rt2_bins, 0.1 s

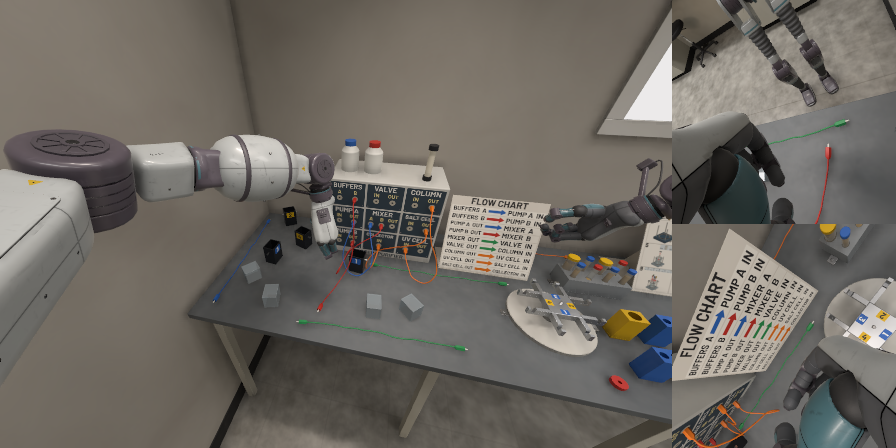R 669 -615 1142, 39 88 -27, 20 -36 -91, 7, tips 24 39 133, 26 78 136, 8 55 93. L 758 -15 1027, 39 -9 -92, 90 22 37, 6, tips 24 -39 133, 26 -78 135, 9 -54 93. Base. Camera 151 -6 1537, 81 -6 -58, -7 -100 0

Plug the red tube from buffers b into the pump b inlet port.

0 128 128 128 128 128 128 241 128 128 128 128 128 128 128 128 128 125 129 122 131 135 140 241 128 128 128 128 128 128 128 128 128 128 128 128
